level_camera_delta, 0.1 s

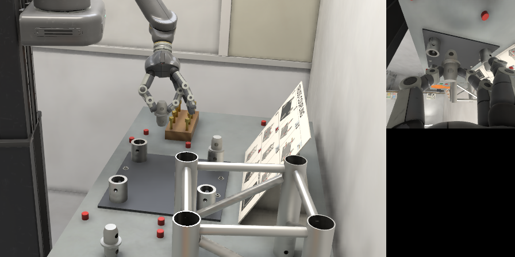R -74 609 1533, 3 79 -61, 100 0 5, 27, tips 0 -26 175, 30 95 177, 0 24 177, -30 95 177. Base. Camera 775, 2 41 91, 100 -4 0

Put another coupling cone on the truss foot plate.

R461497466499514501485t500523491i500500500m500465484r500500500 B500500500
